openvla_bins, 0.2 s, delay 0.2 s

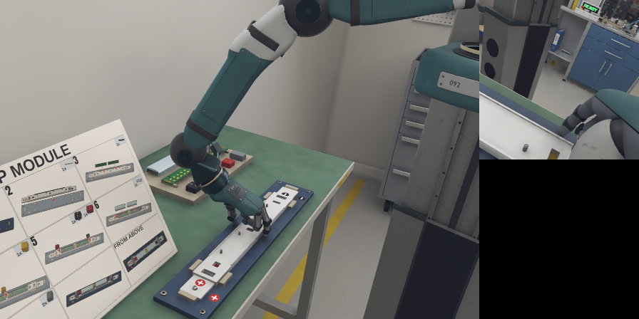R 23 152 1028, 10 74 67, 88 25 -41, 41, tips 15 9 124, 14 86 125, 6 43 68. Base. Camera 606, 9 -90 -43

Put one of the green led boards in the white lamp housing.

129 120 124 128 128 128 117 128 128 128 128 128 128 128 129 129 128 128 128
